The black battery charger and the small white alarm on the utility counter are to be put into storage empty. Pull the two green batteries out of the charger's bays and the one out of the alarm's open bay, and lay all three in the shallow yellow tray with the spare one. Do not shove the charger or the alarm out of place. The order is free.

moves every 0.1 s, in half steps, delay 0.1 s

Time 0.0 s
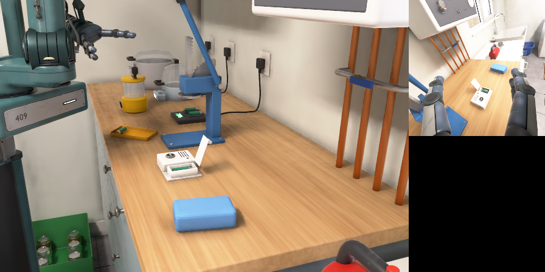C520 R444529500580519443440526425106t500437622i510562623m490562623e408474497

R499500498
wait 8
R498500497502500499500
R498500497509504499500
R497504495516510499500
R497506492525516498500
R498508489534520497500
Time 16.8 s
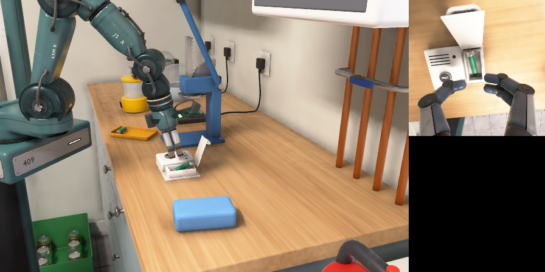C520 R483593477522597506524500403022t500479608i510517609m490516609e426500473

Rt500499500
Rt500502499i500497499m500497499
Rt500501500i500499500m500500501
Rt500504499i500497499m500497499
Rt500502500i500501500m500501500
Rm500501500
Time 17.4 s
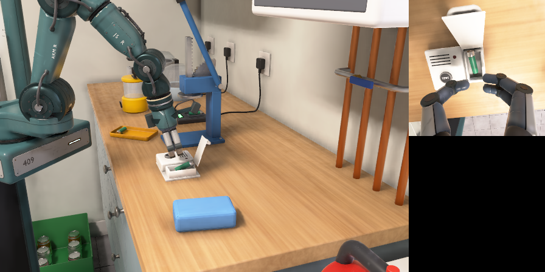C520 R483593478522597506524500403017t500483608i510515609m490515609e426500473

Rt500500501
R506504501499496503500
R516512506499492506500
R528520513497488509500
R533526517496486512500
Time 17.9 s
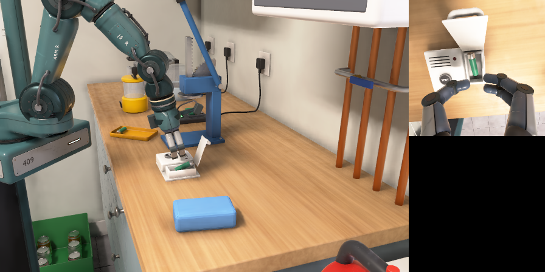C520 R486595479519598506528500404019t500483608i510516609m490516609e432502474

R528528513498488508500
R514528507499494503500
R504520499
R501512494
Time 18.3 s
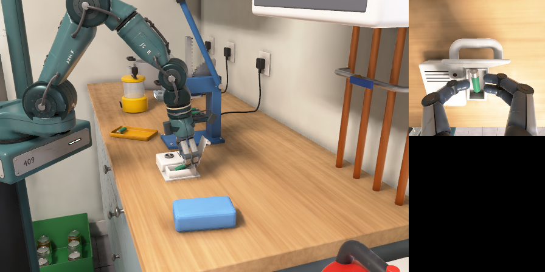C520 R491601481512599505535501406019t500483608i510516609m490516609e441506476

hold
hold
Rt500502500i500499500m500499500
Rt500506500i500495500m500495500
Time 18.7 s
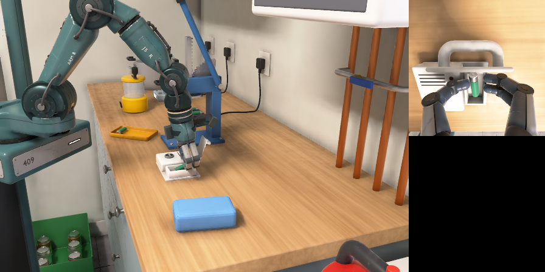C520 R491602480513599505535501406019t500483608i510516609m490516609e441506476

hold
Ri500495500m500495500
Rt500503500i500495500m500495500
Rt500498500i500501500m500495500
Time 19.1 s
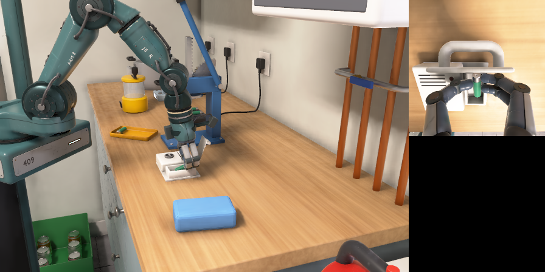C520 R491602480513599505535500406010t500488608i510512609m490512609e441506476

Rt500500498i500499499m500499499
Rt500502497i500498498m500499498
Rt500505497i500496498m500498498
Ri500496499
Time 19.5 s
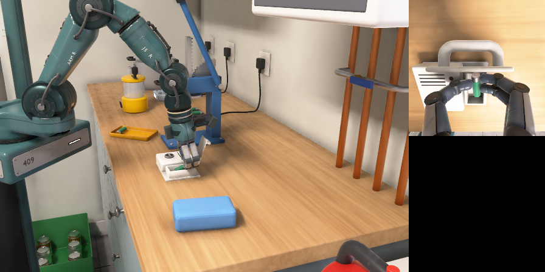C520 R491602480513599505535500406009t500487607i510511608m490510609e441506476

Rm500496499
Rt500505498i500496499m500496498
Rt500506497i500495498m500495498
Rm500495497
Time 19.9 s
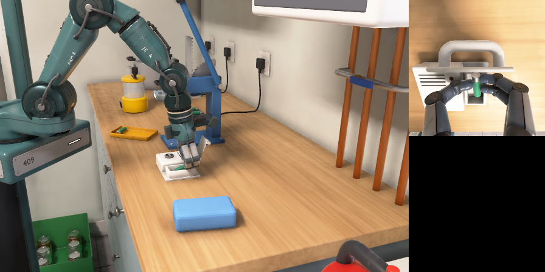C520 R491602480513599505535500406008t500487608i510511609m490510609e441506476

R496492498
R491480497t500508496i500494498m500494497
R481462493501500494500
R470444491503500491500
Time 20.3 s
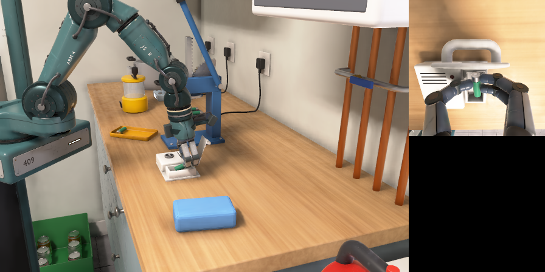C520 R490599480513599505535500406008t500488608i510510609m490510609e437504475

R453440505506494491500t500509495i500493497m500493497
R435446529508484494500
R423460554507478500500
R420476571504472507500
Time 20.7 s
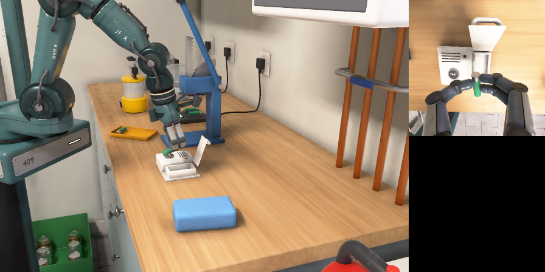C520 R479587484519598511541502409008t500488609i510510609m490510610e419499474

R420488578505468511500
R421492580505468511500e469498494
R422494581505470511500e481500486
R424496585503468512500e497502492
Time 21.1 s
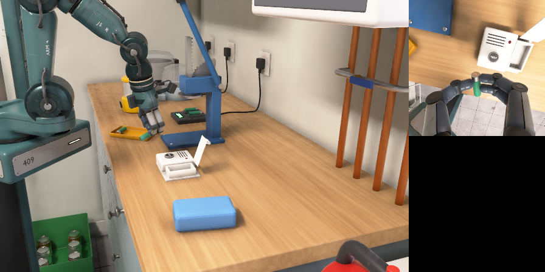C520 R465585499511598516558507419008t500488609i510510609m490510610e412498474

R431502592499468510500e515502512
R441510599497468507500e529502533
R452518604493468504500
R461524608489468502500
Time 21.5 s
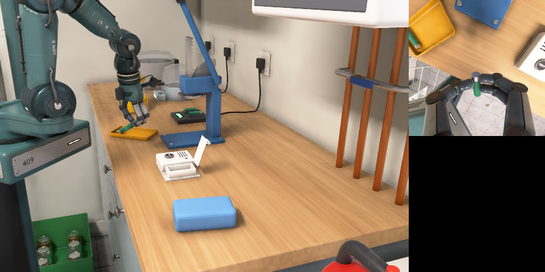C520 R450586521500599516576510436008t500488609i510510609m490510610e416499480

R469528608487470502500
R473530607486470500500
R476528600486472497500
R478526589488474496500
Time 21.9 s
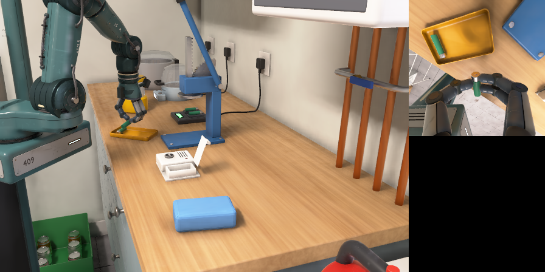C520 R444592541497600506587505452008t500488609i510510609m490510610e422501497

R481522573491480497500
R486516555493486500500
R492508532497490499500
R495502511
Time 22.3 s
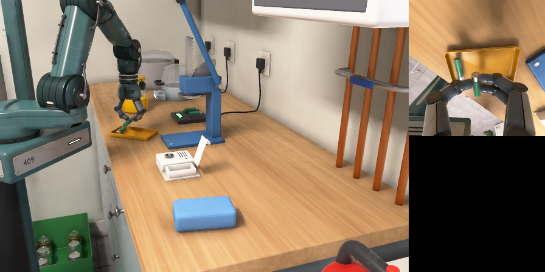C520 R441597559498600496594501467008t500488609i510510609m490510610e425506517

hold
hold
hold
hold
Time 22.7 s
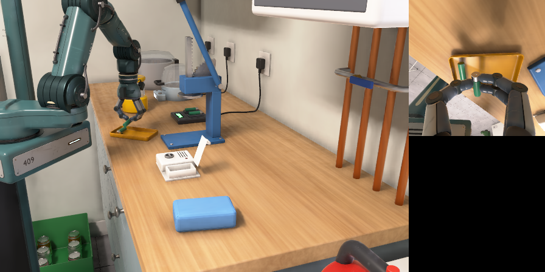C520 R441597559498600497595500468008t500488609i510510609m490510610e424506517

R501500497
R502498496
R501498497
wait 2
R500518500
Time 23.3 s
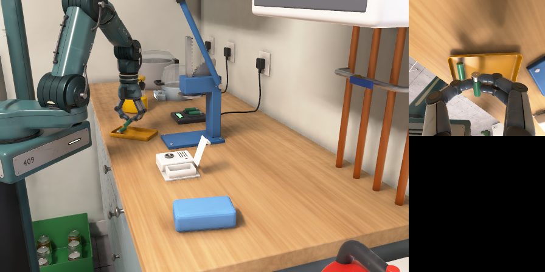C520 R441597559498600497595500468008t500488609i510510609m490510610e425506517

R500536500500502500500
R502536499
R499526498t500507495i500495497m500495497
R499514498t500502498i500498499m500498499
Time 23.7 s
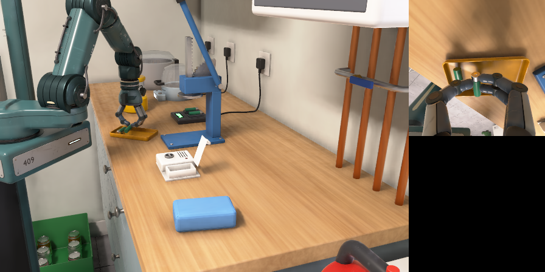C520 R441603559498600497594501467008t500488609i510510609m490510610e426508520

Rt500499500i500501500m500501500
R499500498t500498500i500502500m500502500
Rt500496500i500504500m500504500
Rt500496500i500505500m500505500
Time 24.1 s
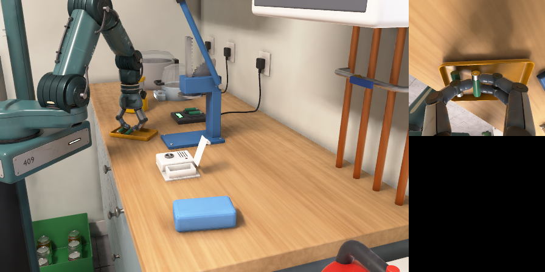C520 R441605559498600497594501467009t500487609i510510609m490510609e426509521

hold
Rt500499499
hold
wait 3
R499482498
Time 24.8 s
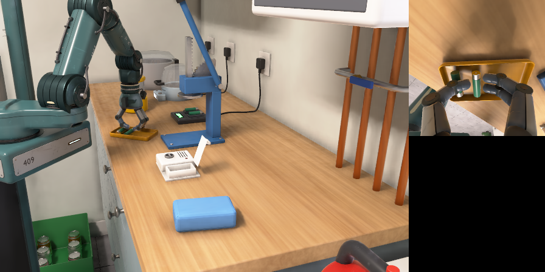C520 R441605559498600497594501467017t500483608i510515609m490515610e426509521

R500464500501502497500
R504450507504506492500
R511446517508510487500i500501500m500501500
R517456525512514482500
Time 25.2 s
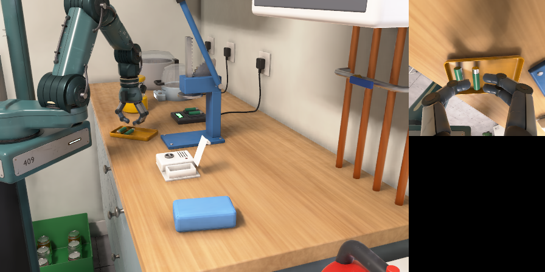C520 R443597561502600499593498464017t500483608i510515609m490515610e424505517

R522468529513518477500
R524476532517520474500
R522482533517520474500
R523484530517520474500
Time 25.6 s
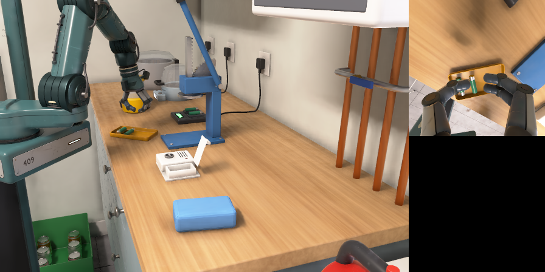C520 R447591567517598507587488453018t500483608i510516609m490516610e422504516

R524486532517520474500
R528488534518522476500
R532490537517524479500
R537490538519526482500
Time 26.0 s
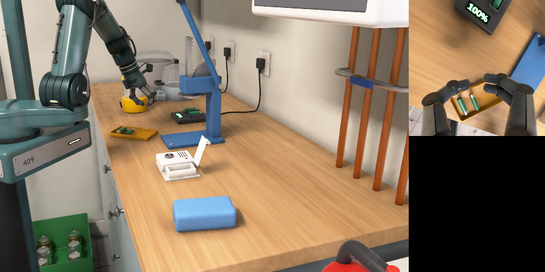C520 R454588575538591515574480436018t500483608i510516609m490516610e420505520

R544494538519528485500
R553498536518530491500
R558502536517530496500
R564508534515530504500
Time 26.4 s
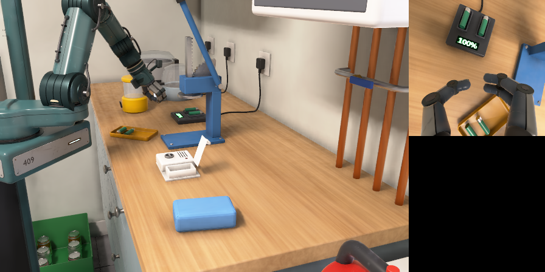C520 R465587584549586517557483420018t500483608i510516609m490516610e424509527

R564512531514528510500
R558512526515526512500
R549508520512522511500
R539506515510516508500
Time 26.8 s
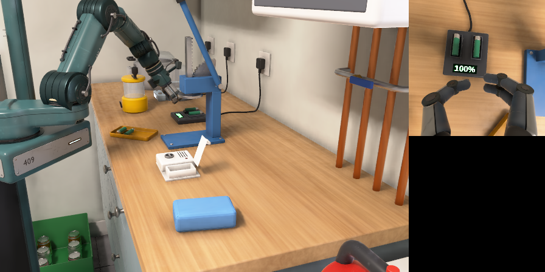C520 R478589590546587516540495408018t500483608i510516609m490516610e431515534

R527504511506512506500
R513502506504506502500
hold
hold
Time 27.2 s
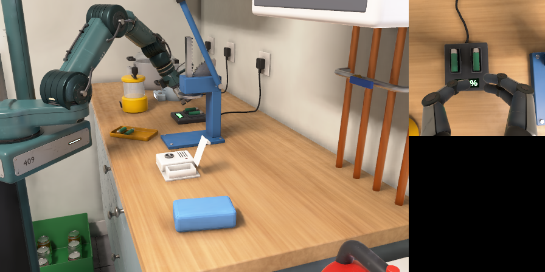C520 R484591593544588516533500406018t500483608i510516609m490516610e433517536

hold
hold
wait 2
R504502499498500504500
R511508502497502509500
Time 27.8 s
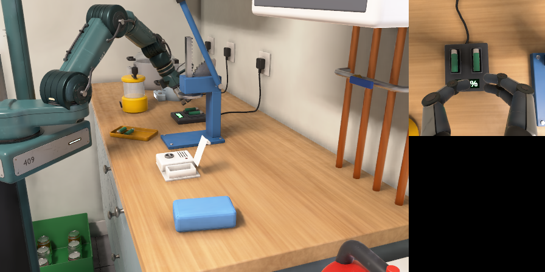C520 R484591593544588516533500406018t500483608i510516609m490516610e434518537

R518516505494502516500
R522520507493500522500
R524522508492500524500
R526524507492500524500
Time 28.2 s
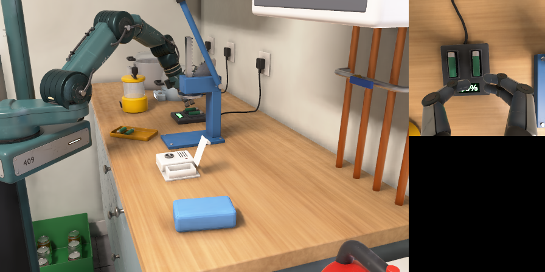C520 R488594594532594511533500405018t500483608i510516609m490516610e440525542

R521526505492500520500
R517528503496500515500
R510524501498500508500
R503520498
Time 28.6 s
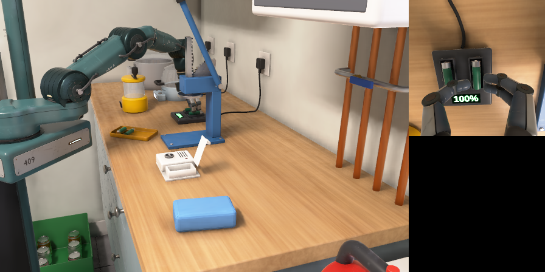C520 R493601596518598506532500405018t500483608i510516609m490516610e445536548

hold
R498502497
hold
Rt500504500i500496500m500495500
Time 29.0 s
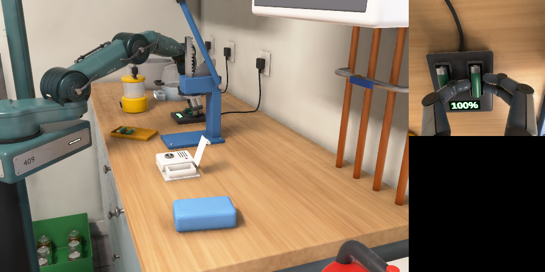C520 R493602596518598506532500405018t500483608i510516609m490516610e446537548

Rt500505500i500495500
Ri500495500m500499500
R496500498t500503500i500495500
Rt500498500i500495500
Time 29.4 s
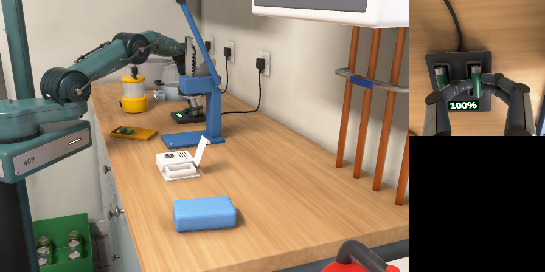C520 R493602596518598506532500405011t500487608i510512610m490514610e446537548

Rt500499499i500499499m500497499
Rt500502498i500498498m500496498
hold
hold
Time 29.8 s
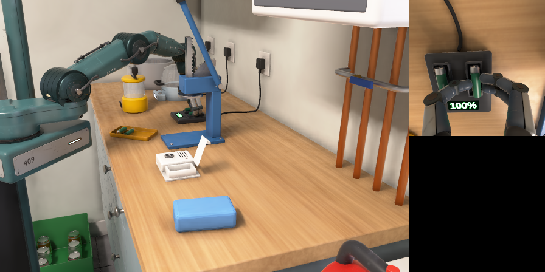C520 R493602596518598506532500405011t500486607i510510609m490514609e446537548

R496496498m500497499
R496494498i500498500m500496499
R498492497t500503499
R498490497t500504499i500497499
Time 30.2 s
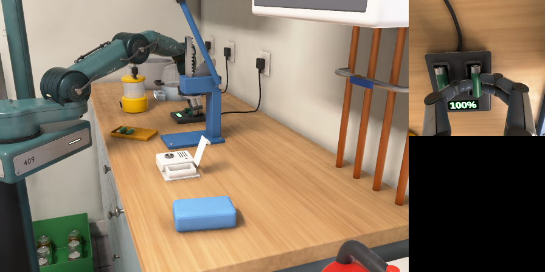C520 R493602596518598506532500405010t500487607i510511609m490512609e446537548

R498486497t500505498i500496498m500496498
R496484498t500505497i500495497
Rt500506497i500494497m500496499
Ri500493497
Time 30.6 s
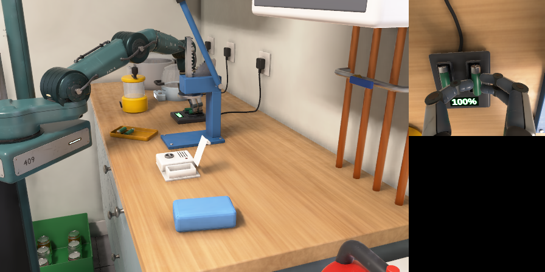C520 R493599596518598506532500405009t500488608i510511609m490511609e445537548

R497498495t500507496i500493496m500495498
Rt500508496i500492496
Rm500494497
R496498498
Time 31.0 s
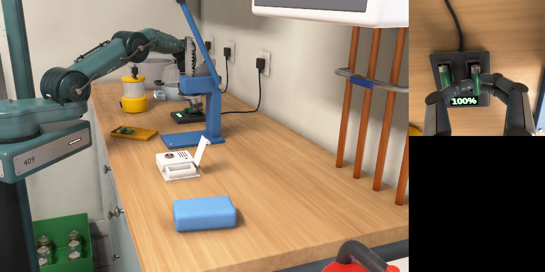C520 R493599596518598506532500405008t500488608i510511610m490511609e445536548

hold
R495492496
R494480494
R483470490503496501500
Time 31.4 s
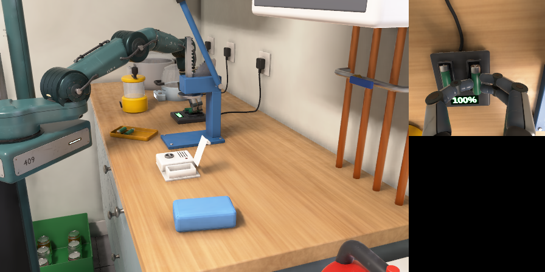C520 R493598596518598506532500405008t500488609i510510609m490511609e445536548

R469464482507488503500
R454464475512482507500
R441468470517476508500
R433474465520472508500
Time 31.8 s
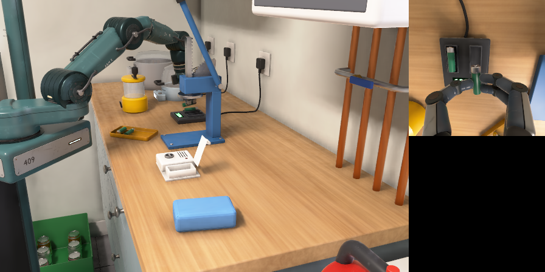C520 R484591592513598517544509411008t500488609i510510609m490510609e441522537

R431478465519470511500
R429482466518468512500
R429486463516466509500t500509494m500495498
R430494453512464507500
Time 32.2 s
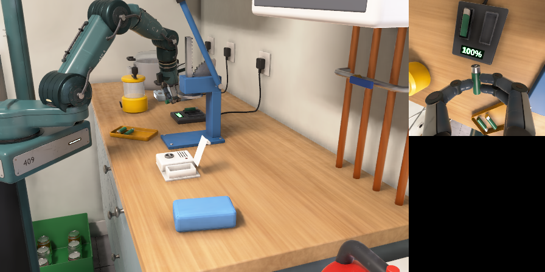C520 R471587586503595530560522423008t500488609i510510609m490510609e437514526

R433502444503462505500
R442508438494462499500
R450516437487464494500
R458524437483468492500
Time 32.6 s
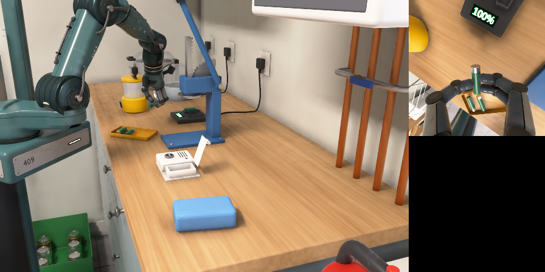C520 R456588572495596528580521444008t500488609i510510610m490511609e431507513

R465528437479470490500
R472526440478474488500
R475524445479476487500e487500487
R478520452483480490500e490502492
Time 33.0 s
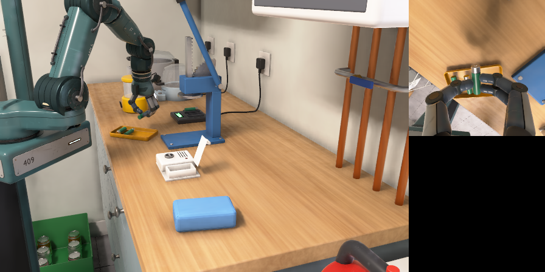C520 R450594559499599513591507459008t500488609i510510610m490511609e428506509

R482516462487484492500
R487510477491490494500
hold
hold
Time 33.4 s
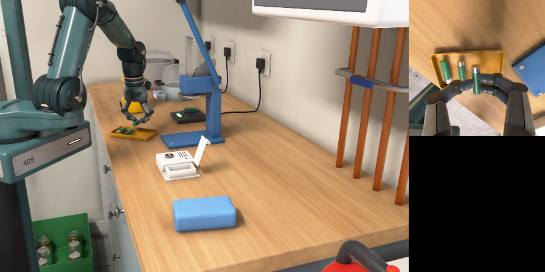C520 R448597554502600506594500466008t500488609i510510610m490511609e426505509

R499500498498500501500
hold
hold
R496516498
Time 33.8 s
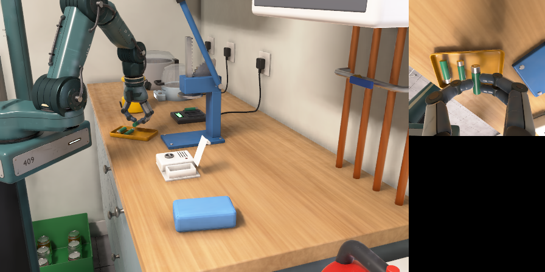C520 R448597554502600506594500467008t500488609i510510610m490511609e426506509

R498534497
R499536498
R499528498502498499500t500507496i500494497m500497499
R497514499t500502499i500498499m500499500
